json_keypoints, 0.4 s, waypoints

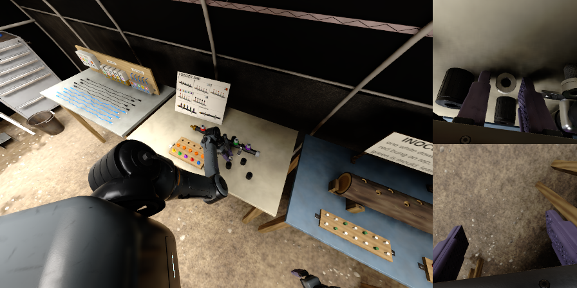R 468 -164 861, 0 0 -100, 0 100 0, 94. L 395 494 841, 39 -42 -82, 73 68 0, 35. Base. Head 73 55. Camera 181 69 1656, 16 55 -82, 96 -29 0
{"right": {"points": [468.5, -163.7, 981.3, 468.5, -220.7, 861.3, 468.5, -106.7, 861.3]}, "left": {"points": [348.1, 544.6, 939.8, 415.0, 513.3, 841.3, 374.9, 475.6, 841.4]}, "base": [0.0, 0.0, 0.000], "head": [1.282, 0.958]}

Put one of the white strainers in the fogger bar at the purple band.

{"right": {"points": [468.5, -163.4, 981.2, 468.5, -220.4, 861.2, 468.5, -106.4, 861.2]}, "left": {"points": [348.3, 545.3, 940.2, 402.4, 502.1, 841.7, 387.8, 488.5, 841.7]}, "base": [-0.1, 0.1, 0.000]}
